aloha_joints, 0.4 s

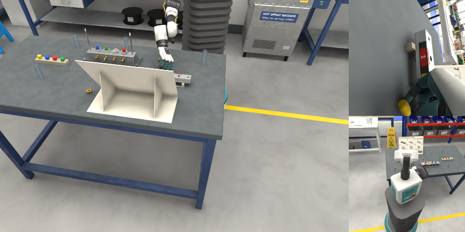R joints 26 19 65 26 -48 -54, 597 -415 866, 26 -39 -88, 84 55 0, 22, tips 15 21 124, 15 73 126, 7 43 75, -10 40 66, -21 39 59. Torso joints 448. Base. Camera 1728 -549 1663, -69 12 -71, 17 99 1
[0.457, 0.340, 1.132, 0.459, -0.833, -0.945, 0.23, 0.015, 0.021, 0.124, 0.015, 0.073, 0.126, 0.007, 0.043, 0.075, -0.010, 0.040, 0.066, -0.021, 0.039, 0.059, 0.448, 0.000, 0.000, 0.000]

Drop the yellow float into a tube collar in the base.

[0.498, 0.308, 1.075, 0.377, -0.828, -0.846, 0.16, 0.015, 0.025, 0.124, 0.016, 0.068, 0.124, 0.005, 0.043, 0.074, -0.010, 0.040, 0.067, -0.021, 0.039, 0.059, 0.448, 0.000, 0.000, 0.000]
